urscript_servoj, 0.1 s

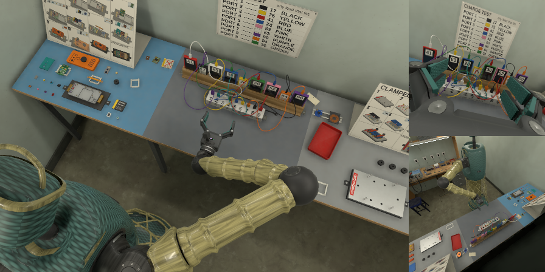R joints 101 35 34 124 -28 87 135, 735 -136 991, 99 16 0, 16 -99 0, 112. Torso joints 744. Base. Camera 183 -371 2242, 33 19 -93, 51 -86 0
servoj([1.7545, 0.6134, 0.5969, 2.1709, -0.4903, 1.5206, 2.3577])
rq_move(1)
set_torso([0.744])
set_base([0.000, 0.000, 0.0000])

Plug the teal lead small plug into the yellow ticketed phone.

halt
